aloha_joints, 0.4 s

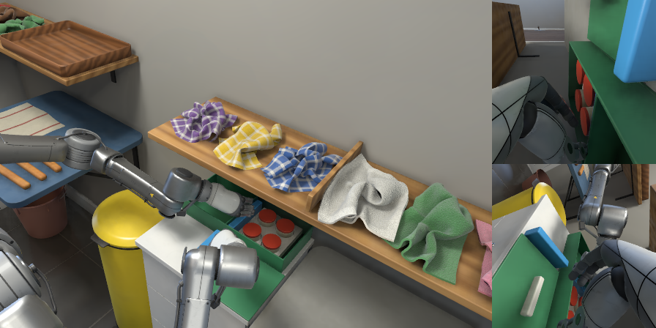R joints 7 49 12 135 76 -79 -54, 534 -345 874, 57 -3 -82, 14 99 6, 59, tips 12 13 134, 25 88 135, 6 88 136, -11 43 71. L joints 67 15 -79 80 4 -37 14, 731 -198 818, 81 -2 -59, -6 99 -12, 14, tips 15 -30 134, 16 -72 136, 7 -47 79, -11 -43 71. Torso joints 600. Base. Camera 57 -743 1637, 62 51 -60, 68 -73 7
[1.166, 0.259, -1.374, 1.399, 0.074, -0.650, 0.245, 0.13, 0.015, -0.030, 0.134, 0.016, -0.072, 0.136, 0.007, -0.047, 0.079, -0.011, -0.043, 0.071, 0.125, 0.853, 0.204, 2.350, 1.330, -1.380, -0.943, 0.57, 0.012, 0.013, 0.134, 0.025, 0.088, 0.135, 0.006, 0.088, 0.136, -0.011, 0.043, 0.071, 0.600, 0.000, 0.000, 0.000]

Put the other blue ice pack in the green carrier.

[1.180, 0.277, -1.372, 1.445, 0.093, -0.681, 0.243, 0.14, 0.015, -0.029, 0.134, 0.017, -0.072, 0.136, 0.006, -0.047, 0.080, -0.011, -0.043, 0.072, 0.125, 0.853, 0.204, 2.351, 1.330, -1.380, -0.943, 0.47, 0.013, 0.018, 0.134, 0.025, 0.083, 0.135, 0.006, 0.083, 0.136, -0.011, 0.043, 0.071, 0.600, 0.000, 0.000, 0.000]
